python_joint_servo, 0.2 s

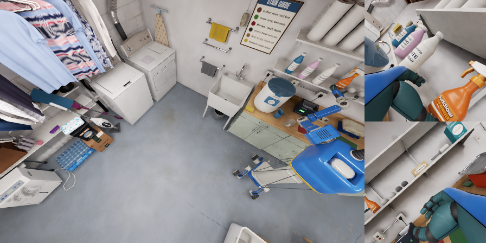R joints -20 84 2 135 -128 -5 -71, 457 -199 1258, 21 97 -8, 98 -21 1, 30, tips 15 24 124, 21 70 125, 4 69 125. L joints 43 26 2 101 -36 -77 127, 708 401 1417, 99 17 0, 17 -99 0, 96, tips 15 12 123, 21 -104 125, 4 -106 125. Torso joints 770. Base. Camera -1177 547 2350, 27 40 -88, 84 -55 1
right.servo_j([-0.341, 1.467, 0.029, 2.350, -2.227, -0.095, -1.246])
right.gripper.move(0.030)
right.move_thumb(0.015, 0.024, 0.124)
right.move_index(0.021, 0.070, 0.125)
right.move_middle(0.004, 0.069, 0.125)
left.servo_j([0.752, 0.456, 0.033, 1.770, -0.628, -1.348, 2.212])
left.gripper.move(0.096)
left.move_thumb(0.015, 0.012, 0.123)
left.move_index(0.021, -0.104, 0.125)
left.move_middle(0.004, -0.106, 0.125)
torso.move(0.770)
base.move(0.000, 0.000, 0.000)

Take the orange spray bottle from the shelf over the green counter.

right.move_thumb(0.015, 0.024, 0.125)
right.move_middle(0.004, 0.069, 0.126)
left.servo_j([0.836, 0.468, 0.021, 1.577, -0.636, -1.257, 2.280])
left.move_index(0.021, -0.105, 0.125)
left.move_middle(0.004, -0.107, 0.125)
